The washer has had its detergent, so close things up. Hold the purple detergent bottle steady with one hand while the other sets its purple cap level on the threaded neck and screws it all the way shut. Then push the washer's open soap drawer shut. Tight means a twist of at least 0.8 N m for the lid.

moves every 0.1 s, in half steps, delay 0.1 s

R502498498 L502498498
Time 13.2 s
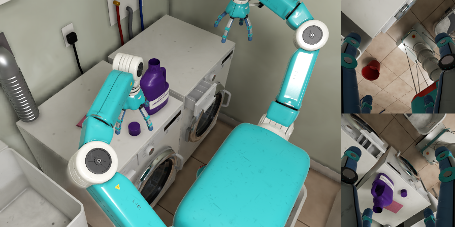C549 R569661496500600501442500419126t500427623i572500623m500572623r428500623e619634452 L478687409500600500558500582126t500573623i573500623m500427623r427500623e464647339

Lt500503499i503500499m500497499r497500499
Lt500512494i512500494m500488494r488500494
Lt500523485i523500485m500477485r477500485
Lt500527479i527500479m500473479r473500479
Lt500520482i522500481m500478481r478500481
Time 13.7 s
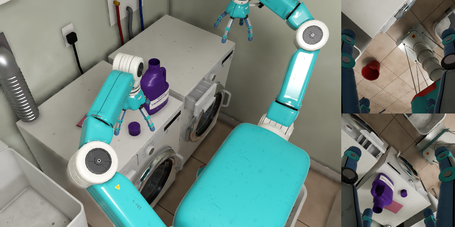C549 R569661496500600501442500419126t500427623i572500623m500572623r428500623e619634452 L478687408500600500558500582126t500584617i583500618m500417618r417500618e464647339

hold
Lt500504495
hold
hold
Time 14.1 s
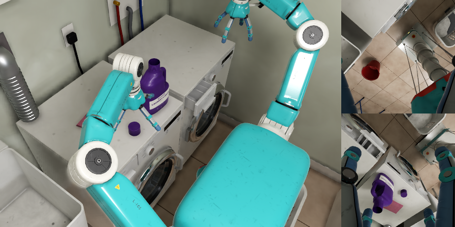C549 R569661496500600501442500419126t500427623i572500623m500572623r428500623e619634452 L478687408500600500558500582126t500603601i604500601m500396601r396500601e464647339

hold
R504498501500500502500
R509498504499500506500
R515500507496500509500
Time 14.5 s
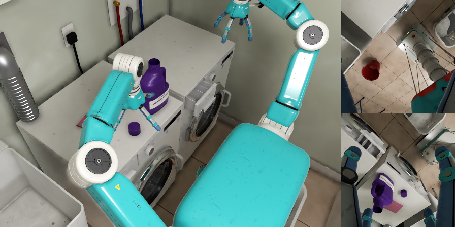C549 R569661496499600500442500419126t500427623i572500623m500572623r428500623e619635452 L478687408500600500558500582126t500605599i604500600m500396600r396500600e464647339

R520502512494500511500e519512506
R524504514494500513500e525516507
R526508515493500517500e532524512
R527514517492500521500e536530515
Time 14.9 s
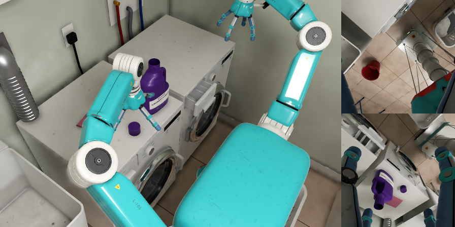C549 R572662498493600497442494419126t500427623i572500623m500572623r428500623e624637453 L478687409500600500558500582126t500605599i604500600m500396600r396500600e464647339

R529518521489498525500e537536519
R524522523487496526500e535542523
R518530522487494528500e534548526
R510536522485492528500 L500498500
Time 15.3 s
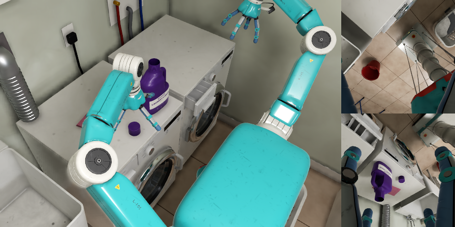C549 R577666503474596488446476419126t500427623i572500623m500572623r428500623e631645457 L478687408500600500558500582126t500605599i604500600m500396600r396500600e464647339

R500540522484490530500
R488546522484486532500
R472548517484482534500e504570543
R457548513482480531500
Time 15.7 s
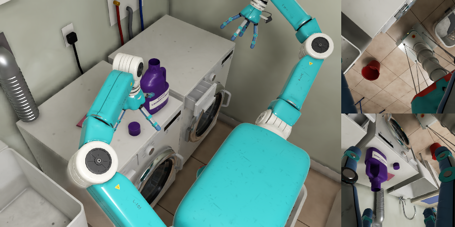C549 R576675508455586475461456419126t500427623i572500623m500572623r428500623e636657465 L478687409500600500558500582126t500605599i604500600m500396600r396500600e464647339

R438548507482478531500e475568550
R423546500482476531500e463560548
R406536489486472530500e449554548
R394530479489468528500e437548543
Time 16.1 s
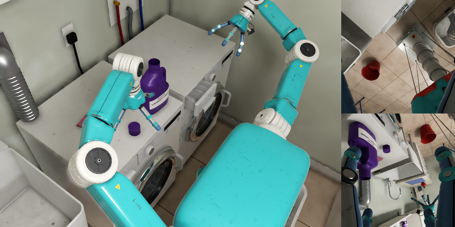C549 R563685508443569455487439422126t500427623i572500623m500572623r428500623e631672475 L478687409500600500558500582126t500605599i604500600m500396600r396500600e464647339

R383522471493464525500e419538542
R376518465502460525500e406528538
R372518465516456525500e395518530
R376518469533454528500e395504519
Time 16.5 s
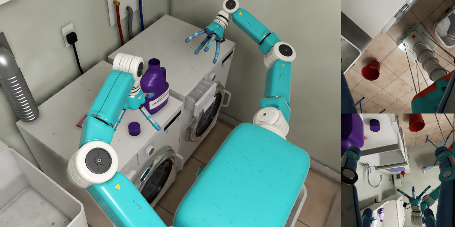C549 R538691502446556437520435426126t500427623i572500623m500572623r428500623e614681484 L478687409500600500558500582126t500605599i604500600m500396600r396500600e464647339

R386520479550450529500e392494511
R401518494560450527500e398484502
R420518506563450524500e410480494
R435512513563452522500e422478492
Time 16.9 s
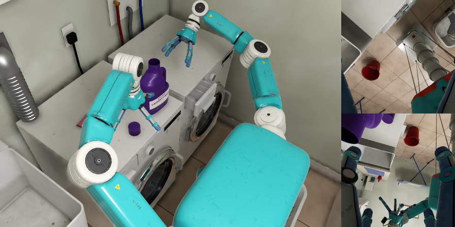C549 R513696497458567439558468425126t500427623i572500623m500572623r428500623e591680486 L478687409500600500558500582126t500605599i604500600m500396600r396500600e464647339

R446506517560452517500e436476484
R456500520559452513500
R462496521555454508500
R466492520552454503500
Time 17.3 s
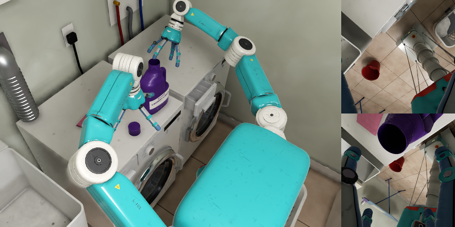C549 R501698501467585459584507447126t500427623i572500623m500572623r428500623e575675483 L478687409500600500558500582126t500605599i604500600m500396600r396500600e464647339

R472486519547456500500
R476480518543460498500
R481478517540462495500
R483476513538464495500 L502496498
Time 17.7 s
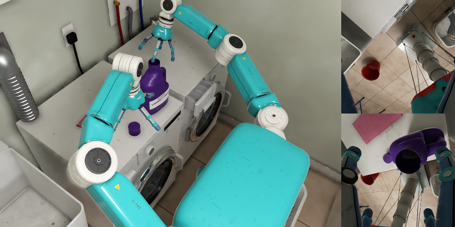C549 R494696507476595482596521482126t500427623i572500623m500572623r428500623e565669478 L478687409500600500558500582126t500605599i604500600m500396600r396500600e464647339

R488474512532468494500
R490474510528472493500
R492476509524476492500
R495480505520480491500e480494486
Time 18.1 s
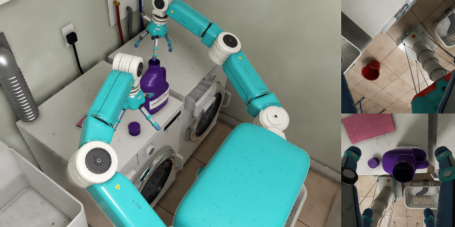C549 R491691510483599501598517510126t500427623i572500623m500572623r428500623e558664473 L478687409500600500558500582126t500605599i604500600m500396600r396500600e464647339

R497482504516486493500
R498486502511490496500
R500488502507492497500
R500492500504496499500
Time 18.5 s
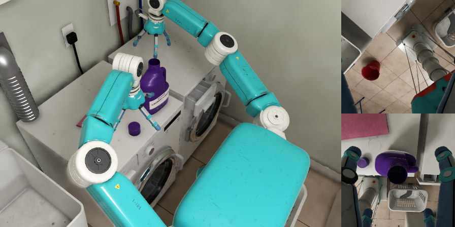C549 R490688511487599511597510523126t500427623i572500623m500572623r428500623e555663471 L478687409500600500558500582126t500605599i604500600m500396600r396500600e464646339

R500496498
hold
hold
hold
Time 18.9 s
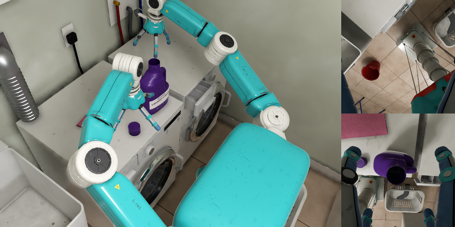C549 R490687512488598512596509525126t500427623i572500623m500572623r428500623e554662471 L478687409500600500558500582126t500605599i604500600m500396600r396500600e464647339

hold
R502496498
R504494499
hold
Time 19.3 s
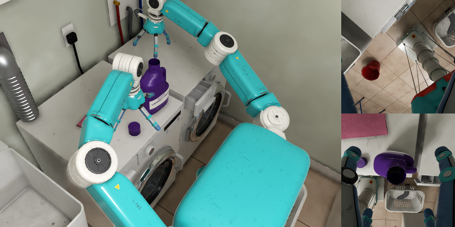C549 R490687512488598512596509525126t500427623i572500623m500572623r428500623e554662471 L478687409500600500558500582126t500605599i604500600m500396600r396500600e464647339

hold
hold
R503500496498500498500t500508500i492500500m500492500r508500500 L497504491506502499500t500494506i492500508m500508508r508500508
R503506496t500512500i488500500m500488500r512500500 L495510483514504499500t500489510i488500511m500512511r512500511
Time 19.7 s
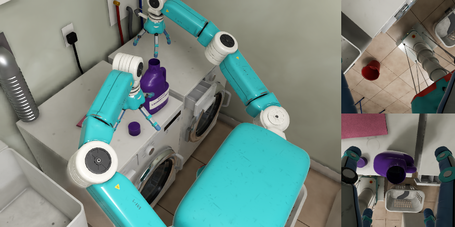C549 R490687512488598512596509525126t500427623i572500623m500572623r428500623e555662471 L478687409500600500558500582126t500605599i604500600m500396600r396500600e464647339

R501512496496500497500t500511500i489500500m500489500r511500500 L489518472521506498500i490500508m500510508r510500508
R503516496496500497500t500509499i490500499m500490499r510500499 L486526465527506497500i497500502m500503502r503500502
R503518496495500495500t500506500i490500500m500490500r510500500 L483530460531508498500
R505520497495500495500t500505500i489500500m500489500r511500500 L483530458533508496500t500502496i508500493m500492493r492500493
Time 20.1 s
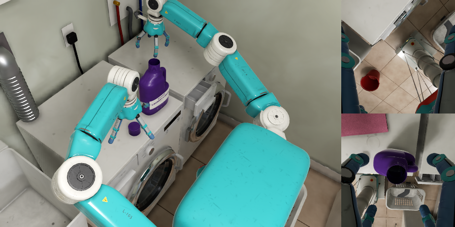C549 R490690511490599510597507525105t500441623i559500624m500559624r441500624e554664471 L476692404502599514561488579126t500589614i590500613m500410613r410500613e455648328

R503518494495498495500t500505500i495500500m500495500r505500500 L483530458535508496500t500496502i515500486m500485486r485500486
R505520497495500495500t500506500i496500500m500496500r504500500 L483534458535510496500t500500499i506500495m500494495r494500495
R502520498495500495500t500508500i496500500m500496500r504500500 L483532458533510496500t500496503i504500496m500496496r496500496
R502520498495500495500t500503500i489500499m500489499r511500499 L481534458533510496500i491500506m500509506r509500506
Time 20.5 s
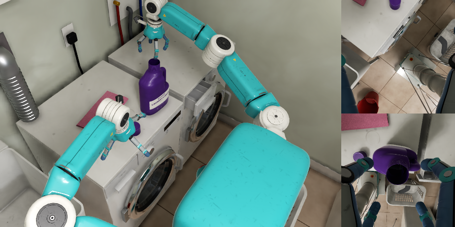C549 R491694511493600507597505525091t500446623i551500623m500551623r449500623e552666470 L472698397505593536564470570126t500590612i599500606m500401606r401500606e444655308

R503518496497500495500t500499500i498500500m500498500r502500500 L483532460533508496500i491500506m500509506r509500506
R505518497497500495500t500502500 L483532460533508496500i491500506m500509506r509500506
R505518497494500497500i503500500m500503500r497500500 L485532461531508496500t500492505i493500505m500507505r507500505
R503516496494500497500 L486530465529508497500t500483508i480500511m500520511r520500511
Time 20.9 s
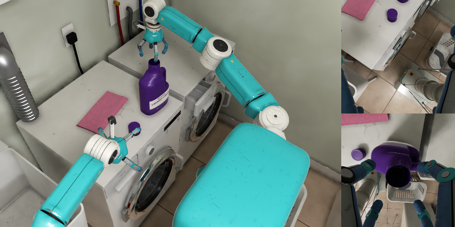C549 R491699510497600503597502525081t500450623i545500623m500545623r455500623e550668470 L469705389510581557568452556126t500588614i591500611m500409611r409500611e440666288

R502512498496500497500 L489522472523506498500t500499500i497500501m500503501r503500501
R502508498498500498500 L493514480516504499500t500507496i503500498m500497498r497500498
R504504501 Lt500511494
L501500496502502498500
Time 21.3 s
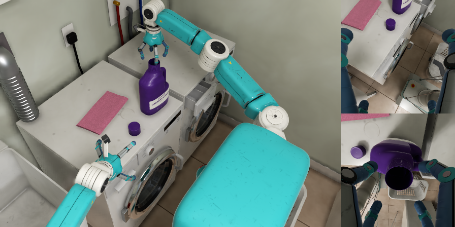C549 R492703510500600500597500525080t500453623i547500623m500547623r453500623e549670469 L465711382515568572569441541126t500582617i583500616m500417616r417500616e441673274

hold
R500496498 L500498498500500500500
hold
hold
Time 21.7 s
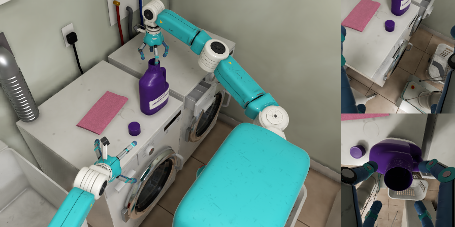C549 R492703510500600500597500525080t500453623i547500623m500547623r453500623e549670469 L465712382516567573569440540126t500588613i588500614m500412614r412500614e441673273

hold
hold
L504496499
L504494499
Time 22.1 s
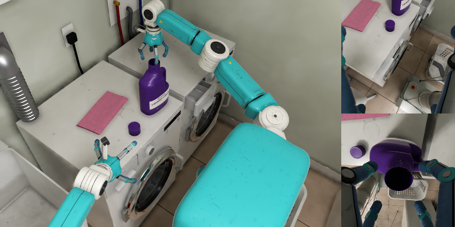C549 R492703510500600500597500525080t500453623i547500623m500547623r453500623e549670469 L465712382515567573569440540126t500588613i588500614m500412614r412500614e441673273

hold
hold
hold
R502512498t500505500i495500500m500495500r505500500
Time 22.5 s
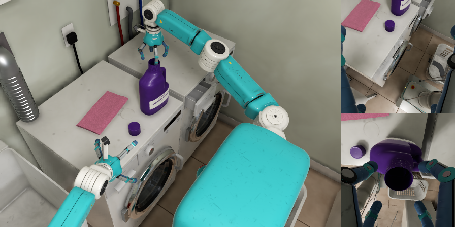C549 R492703510500600500597500525080t500453623i547500623m500547623r453500623e549670469 L466711382515567573569440540126t500588613i588500614m500412614r412500614e441673273

R502526498
R502534500t500505500i495500500m500495500r505500500
R502534498t500505500i495500500m500495500r505500500
R502530498t500505500i495500500m500495500r505500500
